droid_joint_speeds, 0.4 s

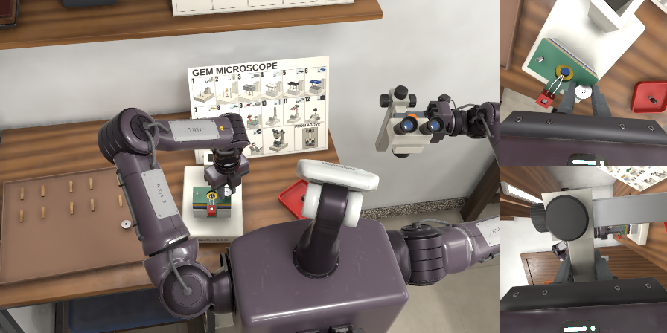R joints 39 80 -34 80 -64 79 119, 483 -348 345, 15 99 0, 0 0 -100, 30. L joints 120 17 -132 103 -52 21 -164, 474 84 138, 0 -1 -100, 41 -91 1, 25. Torso joints 829. Base. Camera -357 224 1404, 58 -14 -81, -17 -98 4

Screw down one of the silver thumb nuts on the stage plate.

[0.01, 0.00, -0.02, 0.00, 0.01, 0.00, 0.01, 1.00, -0.16, 0.12, 0.21, -0.03, -0.23, -0.11, 1.20, 0.64, 0.000, 0.000, 0.000, 0.000]
